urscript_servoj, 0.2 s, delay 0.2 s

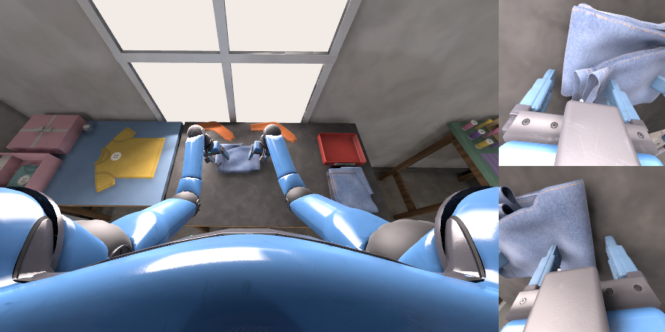R joints -13 24 70 14 -90 14, 565 -44 24, 0 26 -97, 0 -97 -26, 74. L joints 2 21 75 18 -96 0, 562 162 28, 0 -31 -95, -1 -95 31, 84. Torso joints 668. Base. Head 0 62. Camera 92 0 815, 47 0 -88, 0 -100 0
servoj([-0.2319, 0.4173, 1.2161, 0.2511, -1.5737, 0.2417]) # right
rq_move(55) # right
servoj([0.0333, 0.3608, 1.3035, 0.3178, -1.6672, -0.0070]) # left
rq_move(28) # left
set_torso([0.668])
set_base([0.000, 0.000, 0.0000])
set_head([-0.0011, 1.0820])

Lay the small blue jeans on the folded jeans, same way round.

servoj([-0.2403, 0.4195, 1.1977, 0.2641, -1.5524, 0.2479]) # right
rq_move(109) # right
servoj([0.0255, 0.3607, 1.2859, 0.3340, -1.6489, -0.0039]) # left
rq_move(87) # left
set_base([0.000, 0.000, 0.0001])
